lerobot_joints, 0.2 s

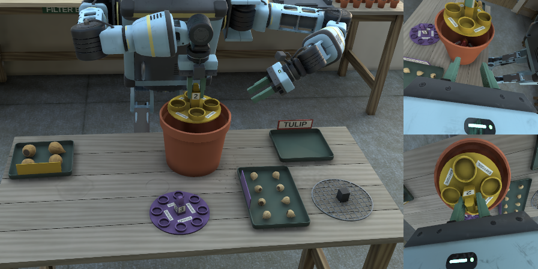R joints 126 6 -82 94 -81 99 89, 428 47 1016, -1 -1 -100, -1 100 -1, 25. L joints 102 83 -77 123 -45 58 114, 392 239 988, 1 -82 -58, -100 -1 -1, 47. Torso joints 396. Base. Camera 1711 -147 1780, -81 14 -58, 13 99 5
{"right_j1.pos": 125.6, "right_j2.pos": 5.6, "right_j3.pos": -82.1, "right_j4.pos": 93.7, "right_j5.pos": -80.9, "right_j6.pos": 98.5, "right_j7.pos": 88.7, "right_grip.pos": 23, "left_j1.pos": 101.9, "left_j2.pos": 83.3, "left_j3.pos": -76.8, "left_j4.pos": 122.6, "left_j5.pos": -44.9, "left_j6.pos": 57.6, "left_j7.pos": 114.3, "left_grip.pos": 43, "t1.pos": 395.7, "forward.pos": 0.0, "left.pos": 0.0, "turn_left.pos": 0.0}

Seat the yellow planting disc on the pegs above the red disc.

{"right_j1.pos": 125.1, "right_j2.pos": 5.1, "right_j3.pos": -82.4, "right_j4.pos": 93.7, "right_j5.pos": -81.4, "right_j6.pos": 98.0, "right_j7.pos": 89.0, "right_grip.pos": 15, "left_j1.pos": 101.9, "left_j2.pos": 83.4, "left_j3.pos": -76.8, "left_j4.pos": 122.6, "left_j5.pos": -44.9, "left_j6.pos": 57.6, "left_j7.pos": 114.2, "left_grip.pos": 43, "t1.pos": 395.7, "forward.pos": 0.0, "left.pos": 0.0, "turn_left.pos": 0.0}
